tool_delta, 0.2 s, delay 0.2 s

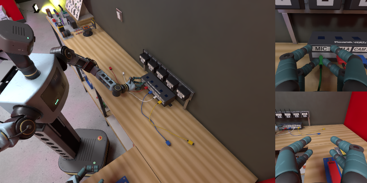R -176 777 138, 86 21 46, 47 0 -88, 44, tips 19 -30 131, 19 30 131, -19 29 131, -19 -30 131. L 23 945 834, 79 22 57, 58 0 -81, 41, tips 18 29 131, 19 -28 131, -19 -11 129, -19 10 129. Base. Camera 1852, 0 79 62, 100 0 0

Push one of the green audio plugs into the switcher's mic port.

R500500500500500500499t500500500i500500500m500500500r500500500 L502500507500500500500i500500500m500522488r500479488 B500500500
